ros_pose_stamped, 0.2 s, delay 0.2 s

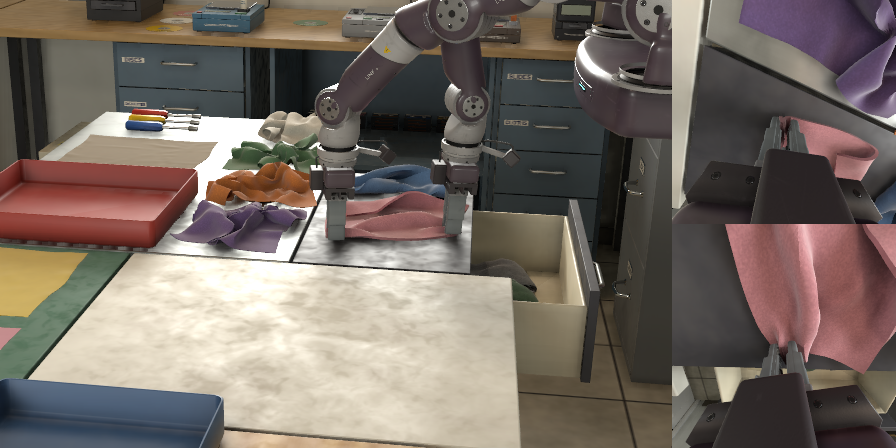R 336 -62 818, 6 -1 -100, 22 -97 3, 13. L 535 -7 815, 1 -2 -100, 23 -97 2, 13. Base. Camera 334 1696 1456, 11 -93 -34, -99 -12 2
right_pose: {position: {x: 0.3361, y: -0.0619, z: 0.8179}, orientation: {x: 0.993, y: 0.113, z: 0.029, w: 0.010}}
right_gripper: {position: 0.0126}
left_pose: {position: {x: 0.5348, y: -0.0071, z: 0.8152}, orientation: {x: 0.993, y: 0.118, z: 0.005, w: 0.009}}
left_gripper: {position: 0.0132}
base: {forward: 0.0000, left: 0.0000, turn_left: 0.000}

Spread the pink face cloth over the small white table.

right_pose: {position: {x: 0.3357, y: -0.0593, z: 0.8121}, orientation: {x: 0.993, y: 0.116, z: 0.025, w: 0.003}}
right_gripper: {position: 0.0070}
left_pose: {position: {x: 0.5325, y: -0.0014, z: 0.8115}, orientation: {x: 0.993, y: 0.118, z: 0.004, w: 0.006}}
left_gripper: {position: 0.0045}
base: {forward: 0.0000, left: -0.0001, turn_left: 0.000}
